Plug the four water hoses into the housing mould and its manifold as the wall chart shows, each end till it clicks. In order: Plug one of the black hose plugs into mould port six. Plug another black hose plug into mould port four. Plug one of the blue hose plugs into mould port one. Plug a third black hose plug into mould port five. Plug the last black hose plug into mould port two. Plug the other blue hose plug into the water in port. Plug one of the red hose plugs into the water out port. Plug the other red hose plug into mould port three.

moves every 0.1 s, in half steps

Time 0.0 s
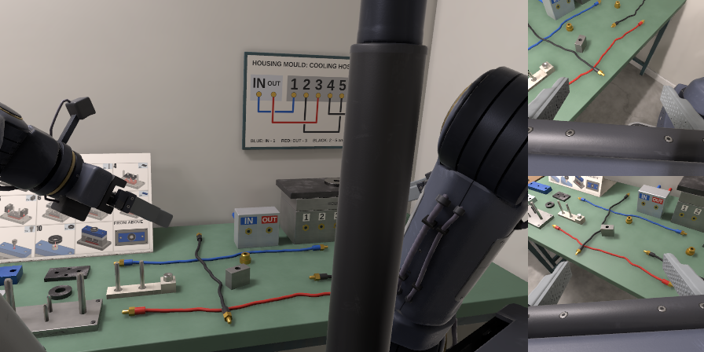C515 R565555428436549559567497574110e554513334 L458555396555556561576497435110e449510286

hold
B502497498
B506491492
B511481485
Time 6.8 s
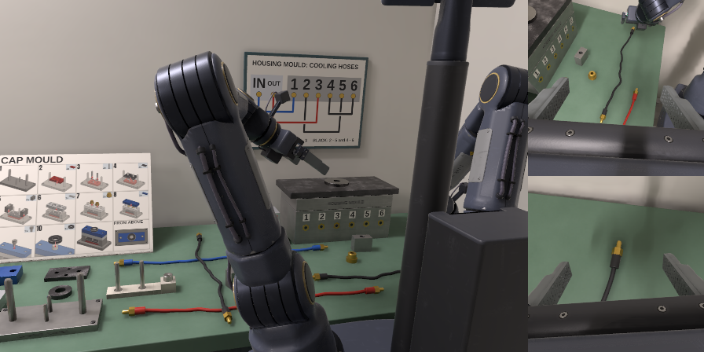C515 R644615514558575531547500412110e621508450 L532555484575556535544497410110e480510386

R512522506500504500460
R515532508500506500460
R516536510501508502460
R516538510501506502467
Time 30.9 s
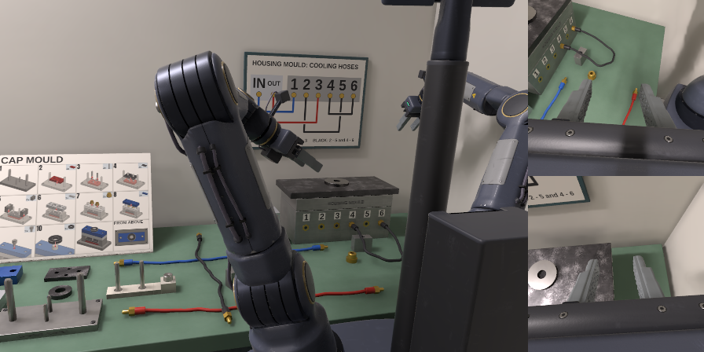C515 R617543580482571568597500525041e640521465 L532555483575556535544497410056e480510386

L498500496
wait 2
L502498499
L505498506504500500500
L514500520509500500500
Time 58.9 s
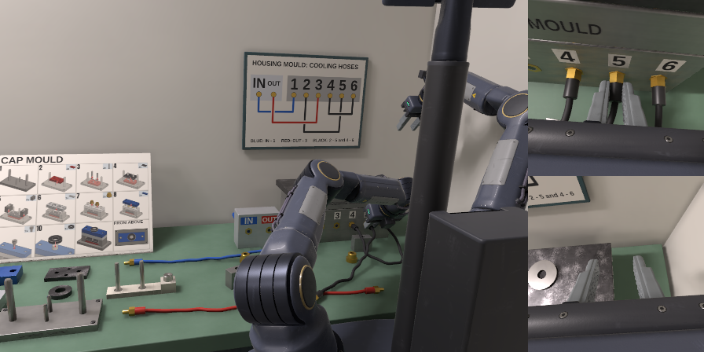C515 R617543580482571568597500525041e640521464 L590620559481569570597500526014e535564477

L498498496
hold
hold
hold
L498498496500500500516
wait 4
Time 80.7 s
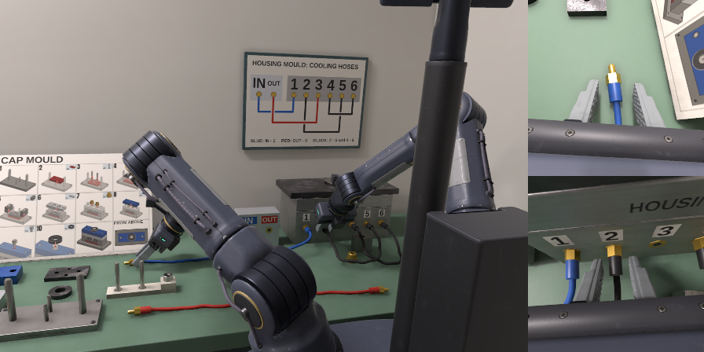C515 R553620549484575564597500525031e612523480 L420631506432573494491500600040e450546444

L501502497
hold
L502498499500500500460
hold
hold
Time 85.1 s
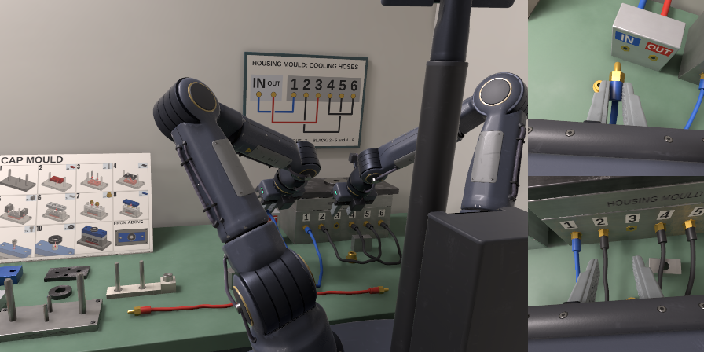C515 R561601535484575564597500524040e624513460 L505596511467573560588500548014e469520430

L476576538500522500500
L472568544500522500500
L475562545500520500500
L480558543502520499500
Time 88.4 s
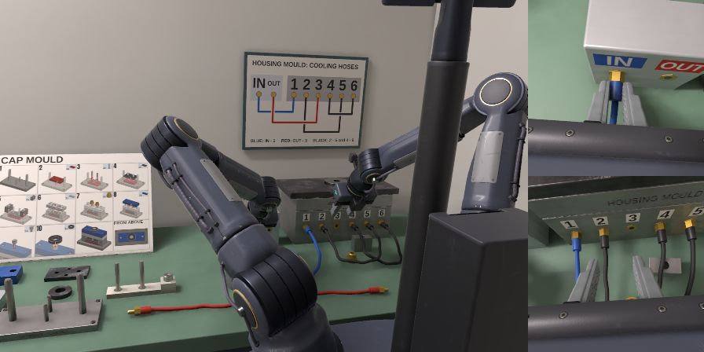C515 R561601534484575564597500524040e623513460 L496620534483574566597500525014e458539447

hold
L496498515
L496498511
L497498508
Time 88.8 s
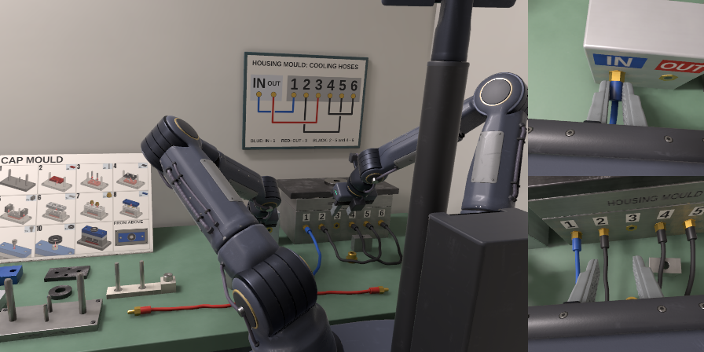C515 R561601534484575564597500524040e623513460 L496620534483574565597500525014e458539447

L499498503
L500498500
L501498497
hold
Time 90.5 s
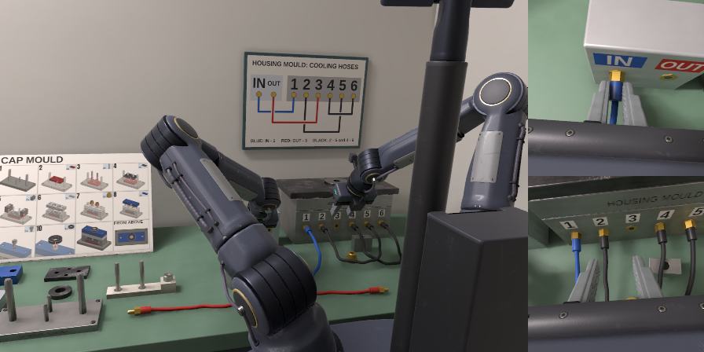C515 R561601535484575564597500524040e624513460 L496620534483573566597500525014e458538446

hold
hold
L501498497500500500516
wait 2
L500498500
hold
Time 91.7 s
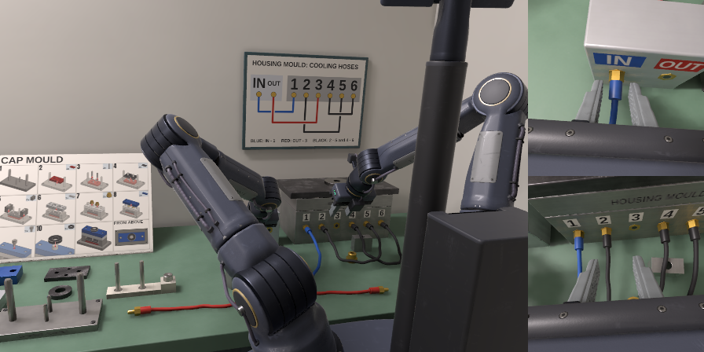C515 R560601534483576563597500526040e623513460 L496618533483573566597500525030e458538446

R453500467501484502500 L505466473
R436500453503478501500 L503454470
R423502444503474501500 L494446469
R413504437501472502500 L479444470
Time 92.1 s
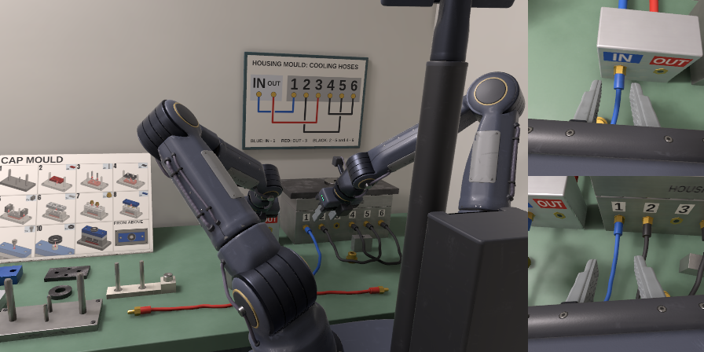C515 R545602523471575560591501542043e620512461 L495608527483573566597500525033e459530437

R412504435502470504500 L459446475
R412504435502468504500 L441448479503500501500
R409504434501468502500 L432448481503500501503
R409502434501470502503 L427452481e499480432
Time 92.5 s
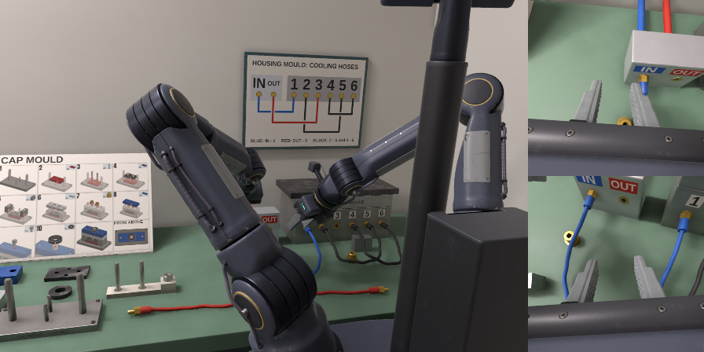C515 R528603511459574554580501560043e613513465 L484599523483572567597500525033e460523422

R411504434501470502500 L423452483
R411504434502470504500 L423452483
R415502436504470503500 L428450483
R413502433504468503500 L425450482501498502500
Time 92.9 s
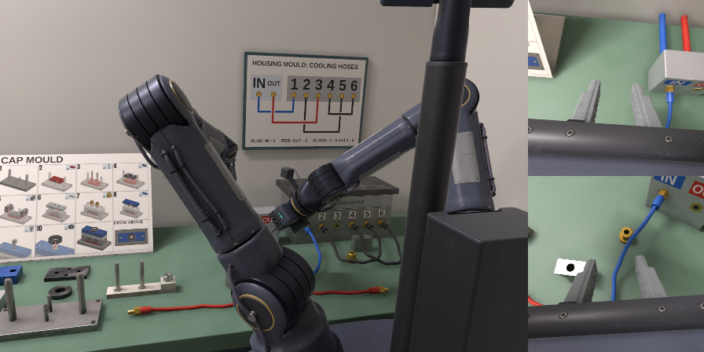C515 R505604495445572543562501578046e602516469 L466587519483572567597500525036e461519408

R416504434501470502500 L428452483
R413504433501468502500 L426450484
R414502435502468504500 L425452482e494502468
R418502435502470504503 L428452483503500501503
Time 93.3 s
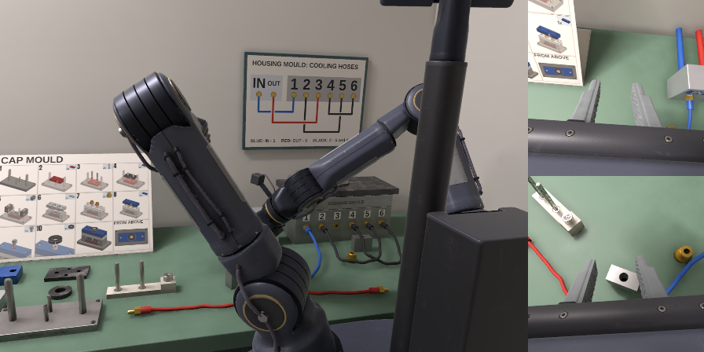C515 R486605481436571529542501591046e590519473 L449577516482572567597500526036e462518400

R417504433501470502500 L428452483
R415504432501470502500 L428450483
R418502435502470504500 L435456484
R417504433502470504500 L442460485
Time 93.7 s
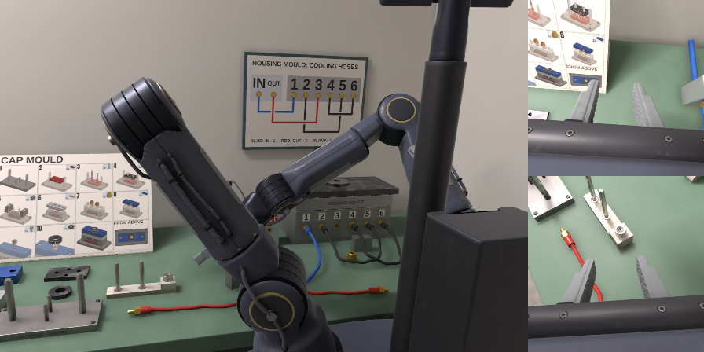C515 R467607466430570514520500598049e576526474 L433567512482571568597500526039e460520396

R420510434502470504500 L457470489
R424518438501468502500 L474480492
R435524447501470502500 L491490495
R446528455500474504500
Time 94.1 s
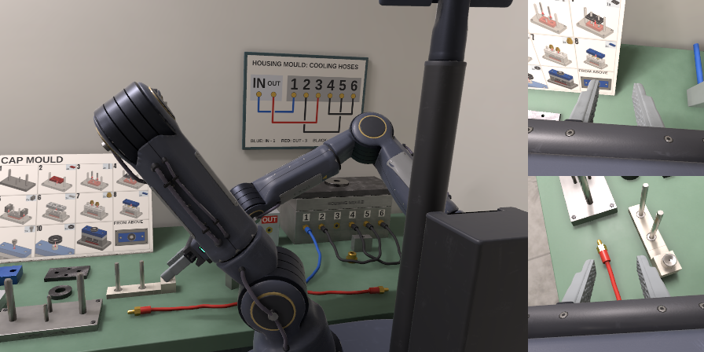C515 R451611453428569499498500600049e562536477 L428563511482571568597500526039e458521395

R464524466500482504500
R479516479501488502500
R490506489
hold
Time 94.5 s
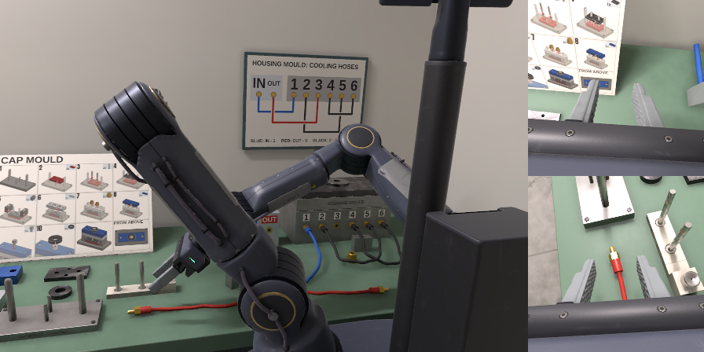C515 R446615449427568493491499600049e557543478 L428563511482571568597500526039e458521395

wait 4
R505498497
hold
R504498498 L504496498
hold
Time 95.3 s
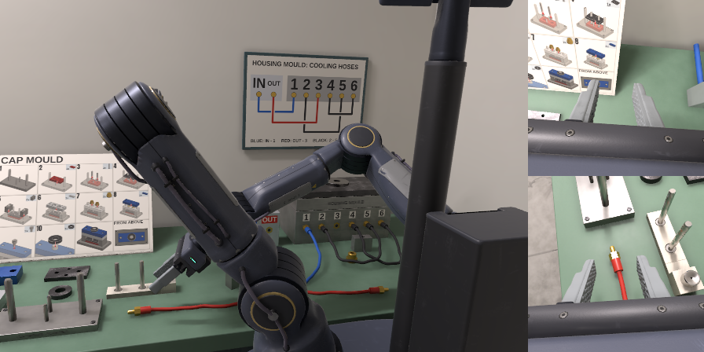C515 R447615449427568493491500600049e557543478 L428563511482571568597500526039e458521395

hold
R499504498500500500496
R495510498500500500492
R489522496
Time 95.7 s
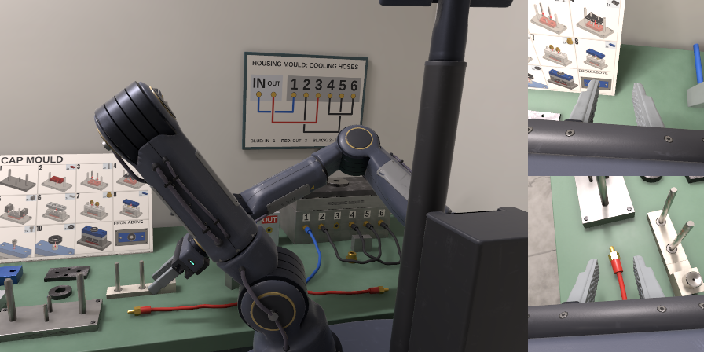C515 R446616449427568493491500600041e556544478 L428563511482571568597500526039e458521395

R485530496499500498500
R480534496
R481538498500498500500
R488536497500498500500
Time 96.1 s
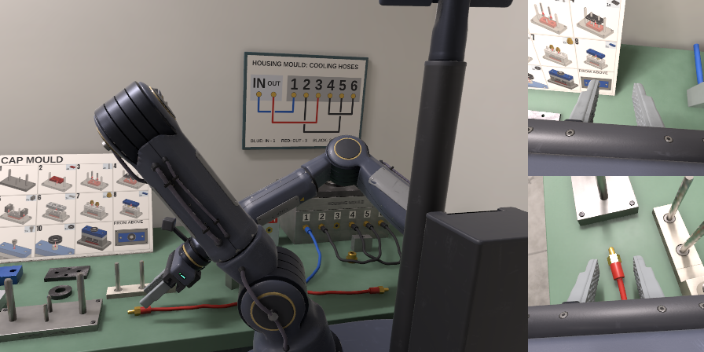C515 R441625449428569492490500599041e551550477 L428563511482571568597500526039e458521395

R492530497
R498522496 L504498498
R502520499
R502514499
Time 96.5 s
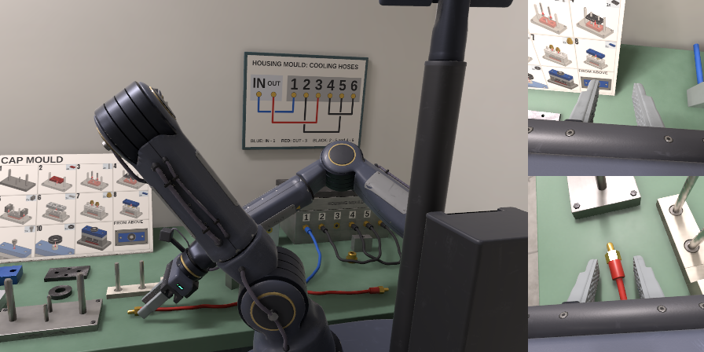C515 R440630449428569492490500599041e548553476 L428563511482571568597500526039e458521395

R502506499
R504502498
hold
hold
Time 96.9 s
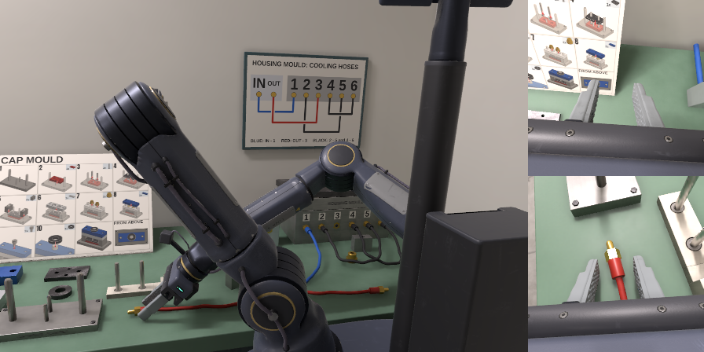C515 R440631449428569492490500599041e548553476 L428563511482571568597500526039e458521395

R502498499500500500460
hold
hold
hold
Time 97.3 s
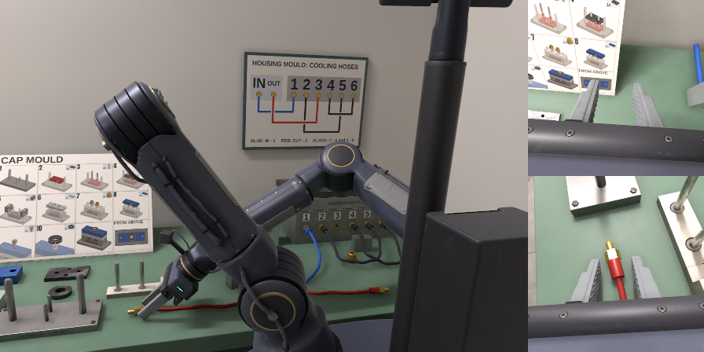C515 R440631449428569492490500599029e548553476 L428563511482571568597500526039e458521395

hold
hold
hold
hold
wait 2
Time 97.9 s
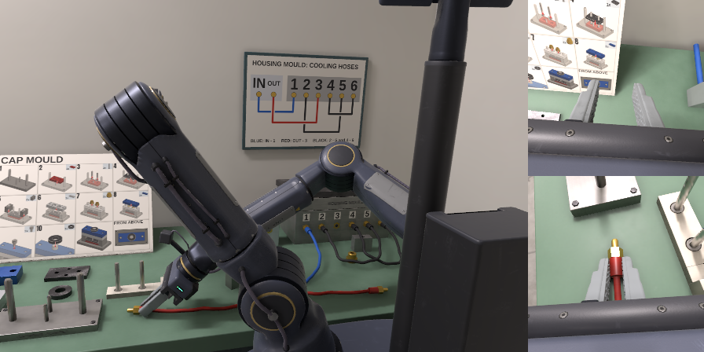C515 R440631449428569492490500599014e548553476 L428563511482571568597500526039e458521395

R504488498500502500500
R504474498500504500500
R504454503500510500500
R508438507500516500500
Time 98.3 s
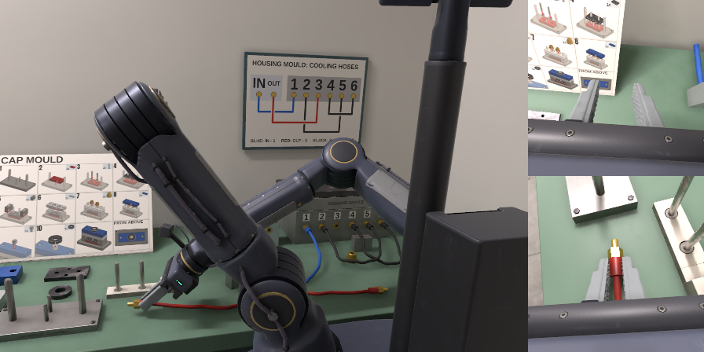C515 R440626449428569495494501600014e549550475 L428563511482571568597500526039e458521395

R516426515502522499500
R525416524502528499500
R535410537500530500500
R546412545500530500500
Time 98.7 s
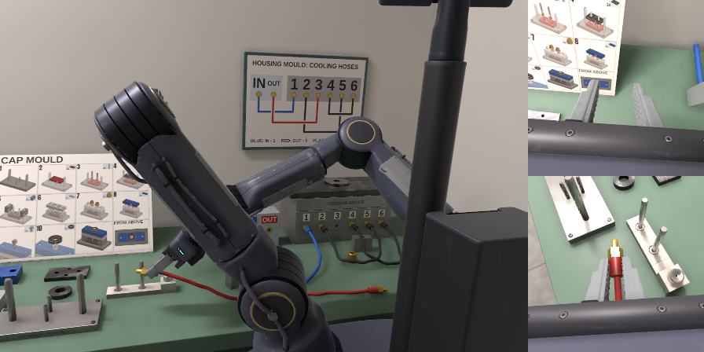C515 R444611453428569507510500599014e556537471 L428563511482571568597500526039e458521395

R553428552500530500500
R560444558500530500500
R569466567500532500500
R575484575502530499500
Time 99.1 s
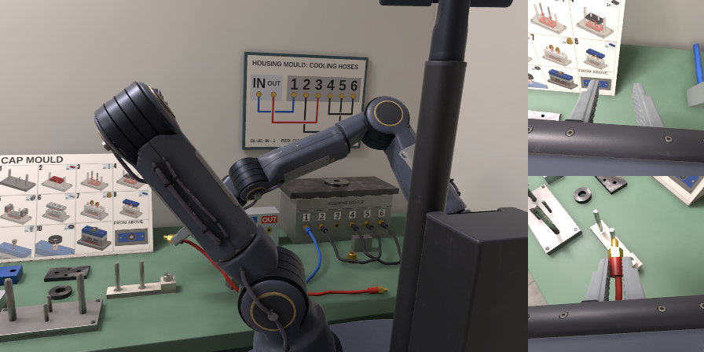C515 R458596468432569525536501593014e569526470 L428563511482571568597500526039e458521395

R579496578502530499500
R584498580500530500500
R584498580500530500500
R584498580500530500500
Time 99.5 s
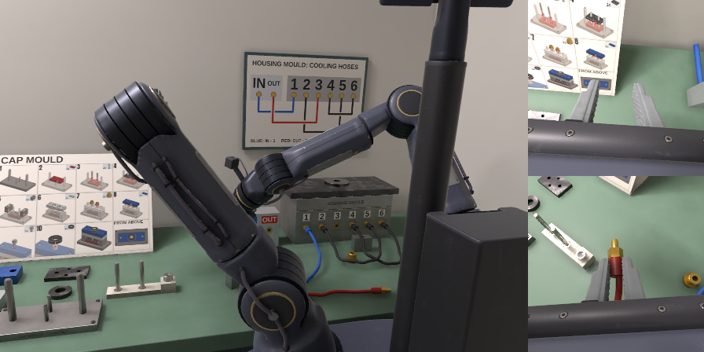C515 R475595486440569540556500583014e581520470 L428563511482571568597500526039e458521395

R583500578499532498500
R583498578499530498500
R582498576502530499500
R582502576502530499500
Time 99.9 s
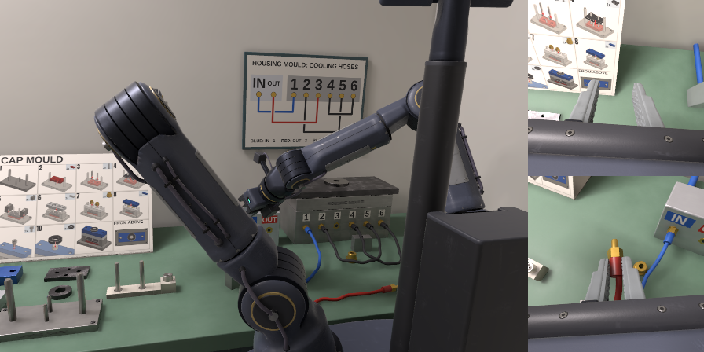C515 R491595501449570551571500570014e591517469 L428563511482571568597500526039e458521395

R577514570500530500500
R572530563500532500500
R562546557500532500500
R552558549500530500500
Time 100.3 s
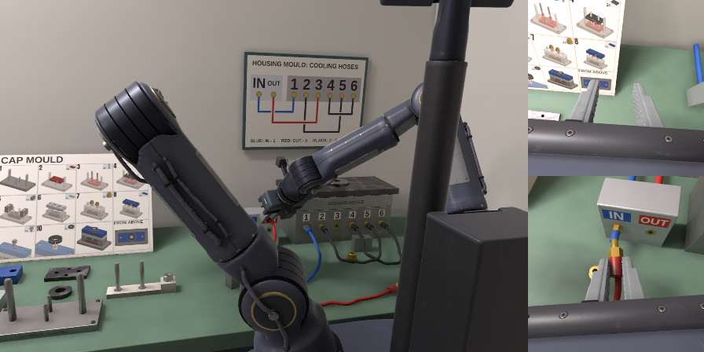C515 R508602518465570563587500549014e593518471 L428563511482571568597500526039e458521395

R538562544502530499500
R525556539502528499500
R513550538500524500500
R505540533500518500500
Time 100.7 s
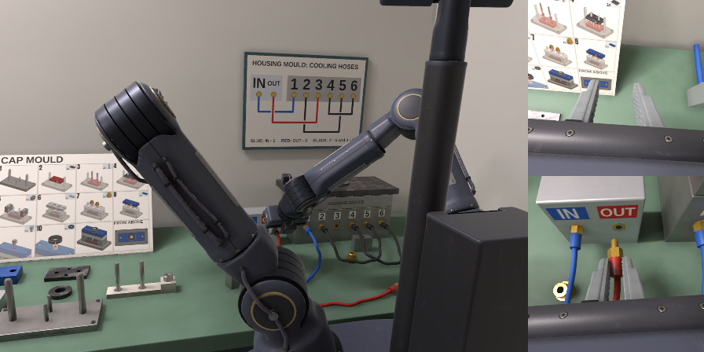C515 R514615528479570569595500530014e585523476 L428563511482571568597500526039e458521395

R499526521500510500500
R499514512
R503506505501502502500
hold
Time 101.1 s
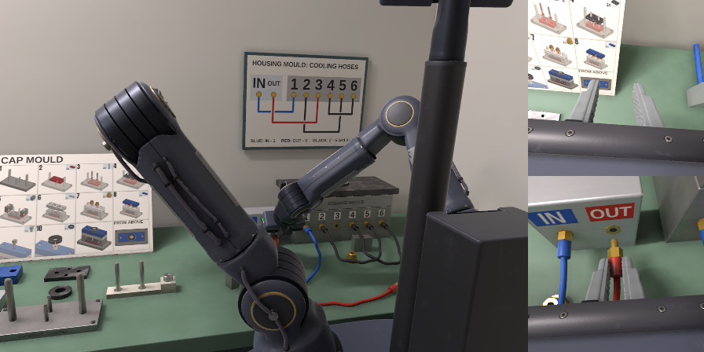C515 R513619531482569570597500525014e582527479 L428563511482571568597500526039e458521395

hold
hold
hold
hold
R499498503
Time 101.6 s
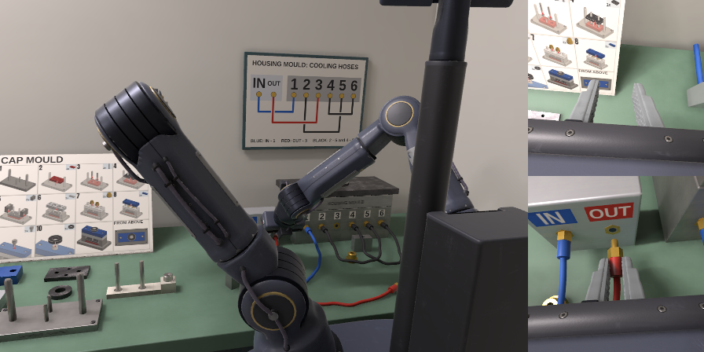C515 R513619531482569570597500525014e582527479 L428563511482571568597500526039e458521395

R496498506500498500500
R498498510
R500498509
R500500509
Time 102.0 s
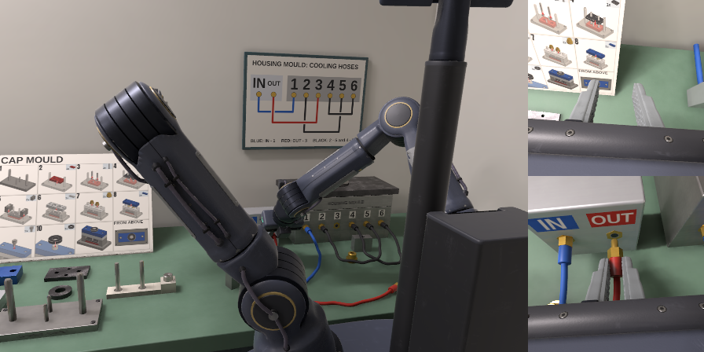C515 R512619533482570570597500525014e581527480 L428563511482571568597500526039e458521395

R500498509
R500498509
R500498509
R500500509
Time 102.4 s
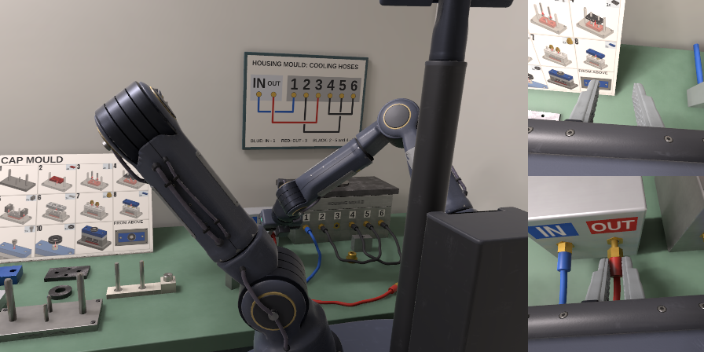C515 R512620536482570569597500525014e581528480 L428563511482571568597500526039e458521395

R499498512
R498498514
R496498515
R498498514
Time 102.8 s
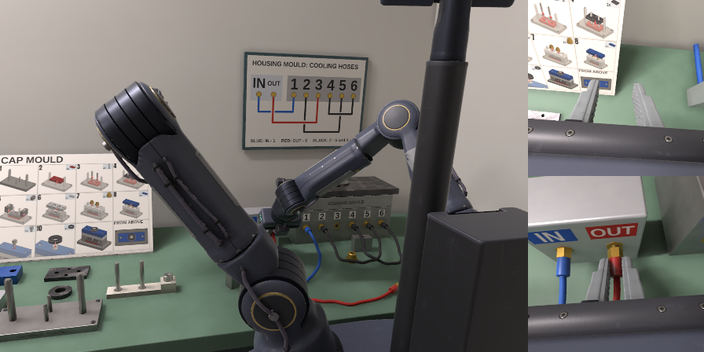C515 R512620537482570569597500525014e581529481 L428563511482571568597500526039e458521395

R498498519
R497498521
R496498524
R496498520
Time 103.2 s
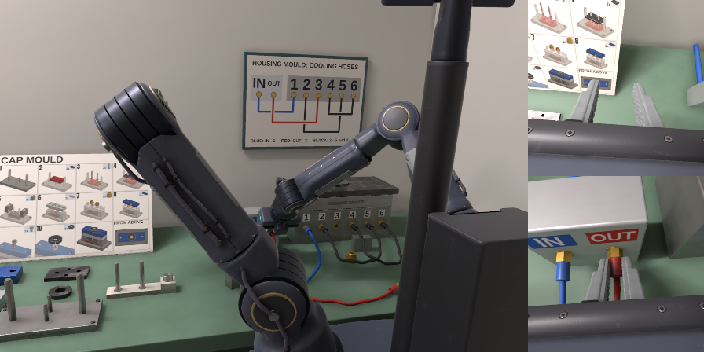C515 R511620538482570569597500525014e581530482 L428563511482571568597500526039e458521395

hold
R498498514
R500498509
R500498504
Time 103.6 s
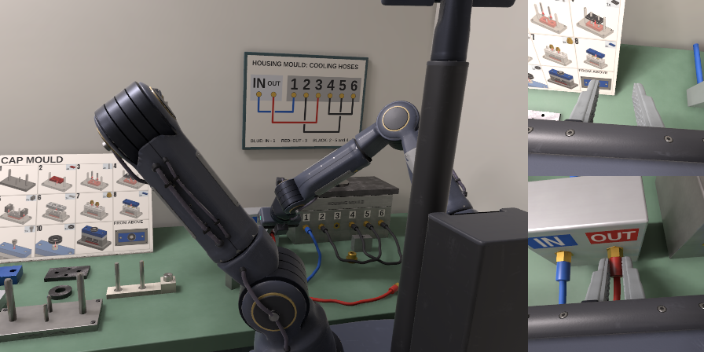C515 R511620538482570569597500525014e581530482 L428563511482571568597500526039e458521395

R501498502
R503498496
R504496494
R503496492
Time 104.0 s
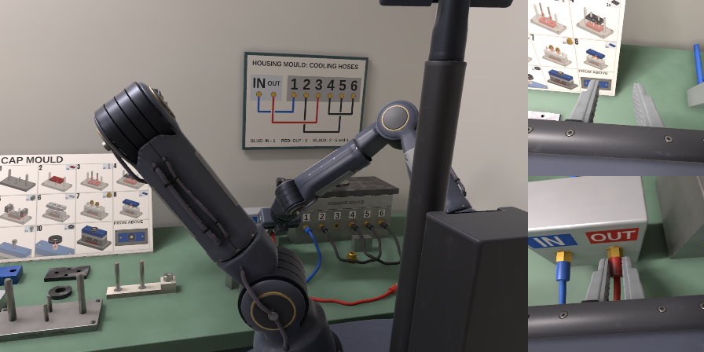C515 R511620538482570570597500525014e581529481 L428564512482571568597500526039e458521395

hold
hold
R503498496
hold
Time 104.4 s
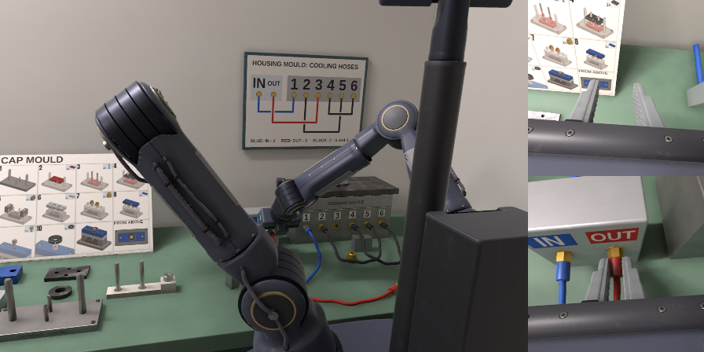C515 R511620538482569570597500525014e581529481 L428563511482571568597500526039e458521395

hold
hold
R502498499
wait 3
R504498498500500500516
hold
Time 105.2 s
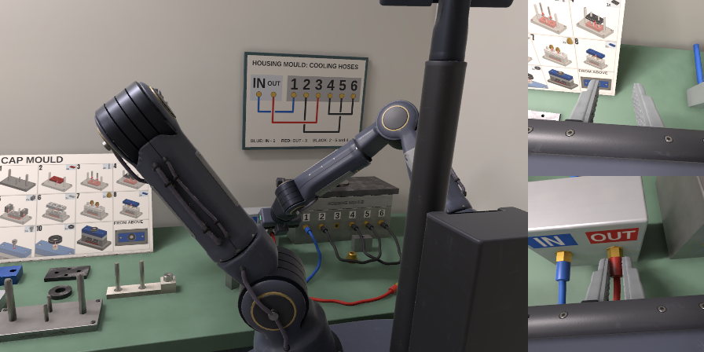C515 R511620538482570569597500526016e581529481 L428563511482571568597500526039e458521395

hold
hold
hold
hold
R503492488 L515504499500504500500
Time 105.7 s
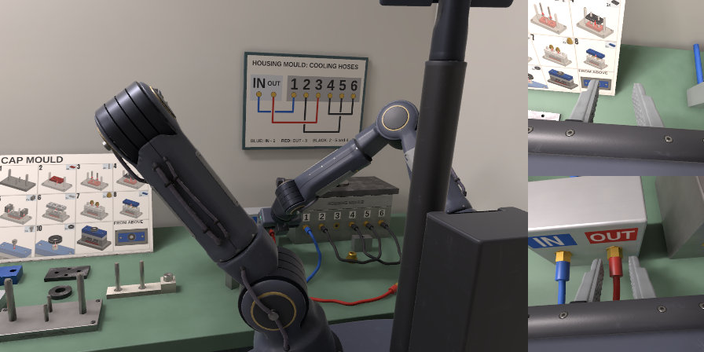C515 R511620538482570569597500525030e581529481 L428564511482571568597500525039e458521395

R506484475 L533510500500506500503
R512474464500504500503 L556520502501510502500
R516466455500506500500 L580530504500516500504
R520460449500508500500 L596538506500520500500
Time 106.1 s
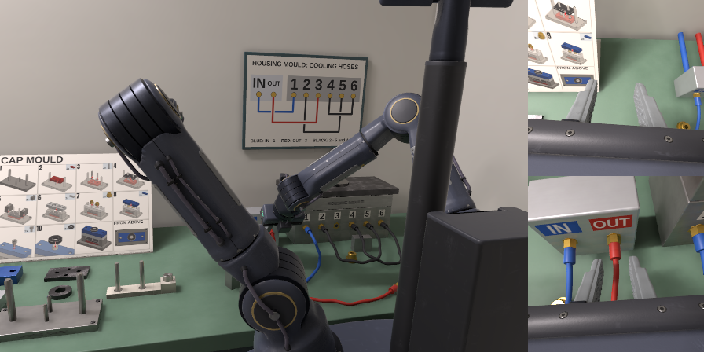C515 R513615531483569570597500523030e583525477 L439568512487571569598500518043e459520394

R524456449500512500505 L605540506500522500500
R537456461500514500500 L607542507500522500500
R553456477499512498500 L606542505500522500500
R572456497499512498500 L609542506500522500503
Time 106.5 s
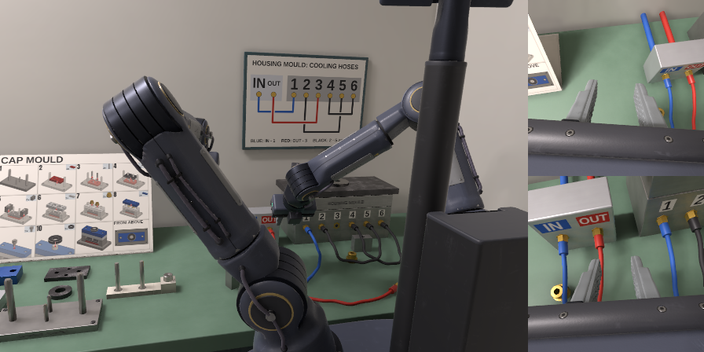C515 R523604523491570571599500514035e590518470 L465579514500571570600500500046e460519396

R586456513500512500503 L606540505500522500500
R593456520500514500500 L607540502500522500500
R594456522500514500500 L607540498500522500500
R594456522500512500500 L608534491500524500500
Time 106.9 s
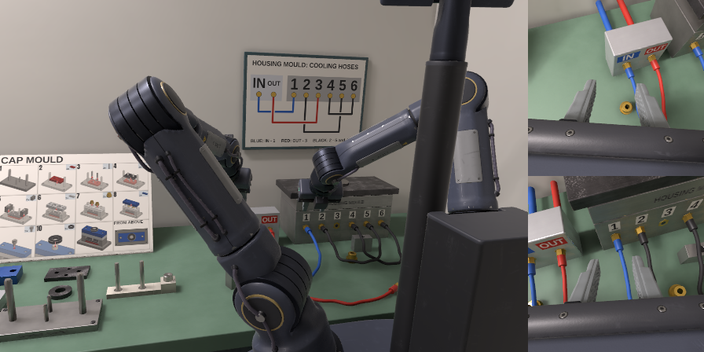C515 R542595527497570572600500504038e605513464 L488588515511571570599501483046e460520403

R594456522500512500500 L610528484499524498500
R593456524499514498500 L610524475499522498500
R586458528499514498500 L606520472500520500500
R580460538500512500500 L608520471500522500500
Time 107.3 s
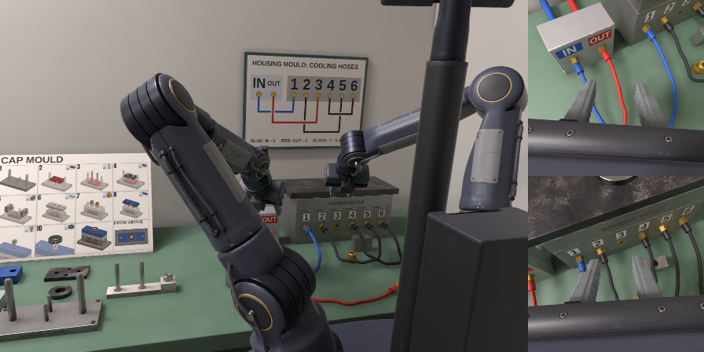C515 R562585534504570571600500494038e618510456 L512593510523571566594500467046e462518409

R572462545500512500500 L608520471498522501500
R565464553500514500500 L605520470498522501500
R564464560500514500500 L609522468500524500500
R561466560500512500500 L604520468500522500500
